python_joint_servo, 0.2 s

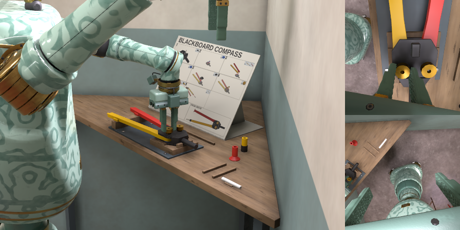R joints 140 17 -105 76 -94 124 -161, 472 -85 444, 0 0 -100, -10 -100 0, 110. L joints 68 58 -73 115 107 -108 -166, 425 275 77, 0 1 -100, 97 26 0, 23. Torso joints 327. Base. Camera 169 -1223 662, 17 93 -34, 98 -17 0
right.servo_j([2.440, 0.299, -1.831, 1.319, -1.636, 2.158, -2.814])
right.gripper.move(0.110)
left.servo_j([1.181, 1.010, -1.271, 1.999, 1.868, -1.890, -2.892])
left.gripper.move(0.023)
torso.move(0.327)
base.move(0.000, 0.000, 0.000)

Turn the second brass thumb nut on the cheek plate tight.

left.servo_j([1.209, 1.013, -1.306, 1.993, 1.870, -1.868, -2.467])
left.gripper.move(0.038)
